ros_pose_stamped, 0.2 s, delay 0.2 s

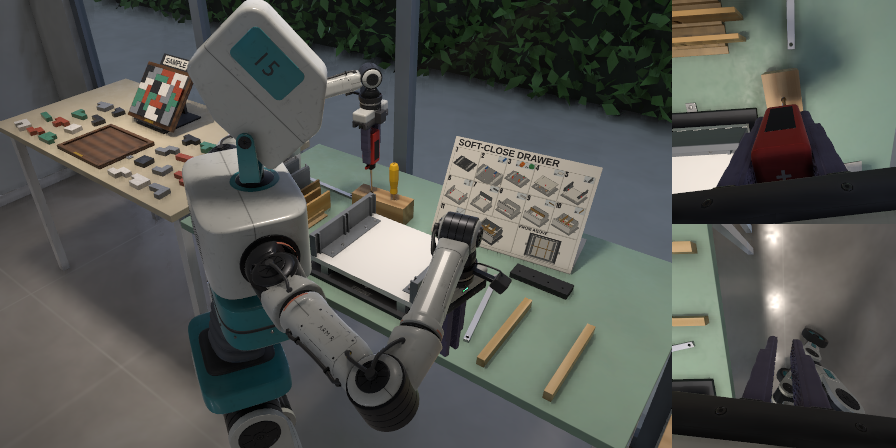R 330 -360 214, -1 0 -100, -94 -35 0, 18. L 523 458 187, 1 0 -100, 82 57 1, 42. Base. Camera -115 -1039 1027, 27 79 -56, 94 -35 -4
right_pose: {position: {x: 0.3304, y: -0.3601, z: 0.2139}, orientation: {x: 0.822, y: -0.570, z: -0.003, w: 0.001}}
right_gripper: {position: 0.0178}
left_pose: {position: {x: 0.5226, y: 0.4577, z: 0.1870}, orientation: {x: 0.462, y: 0.887, z: 0.003, w: 0.004}}
left_gripper: {position: 0.0419}
base: {forward: 0.0000, left: 0.0000, turn_left: 0.000}

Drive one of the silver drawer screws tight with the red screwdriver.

right_pose: {position: {x: 0.3301, y: -0.3603, z: 0.2138}, orientation: {x: 0.822, y: -0.570, z: -0.003, w: 0.000}}
left_pose: {position: {x: 0.4960, y: 0.4261, z: 0.2408}, orientation: {x: 0.560, y: 0.828, z: 0.004, w: 0.005}}
left_gripper: {position: 0.0319}
